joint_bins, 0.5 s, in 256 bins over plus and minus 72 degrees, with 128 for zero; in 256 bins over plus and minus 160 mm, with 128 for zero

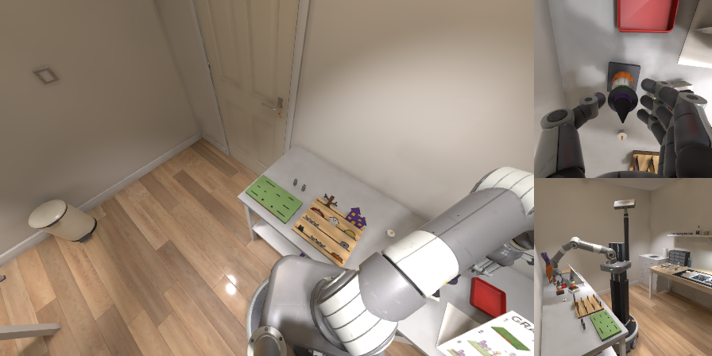R joints 43 63 -29 73 17 61 108, 397 -580 145, 0 0 -100, -92 40 0, 60, tips 0 -42 176, 30 38 178, 0 41 179, -30 38 178. Torso joints 903. Base. Camera 10 174 962, 56 14 -81, 25 -97 0

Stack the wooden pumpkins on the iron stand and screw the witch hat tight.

142 123 153 129 103 121 35 101 128 128 128 128 129 128 128 128 127 128 129 128 128 128 128 128
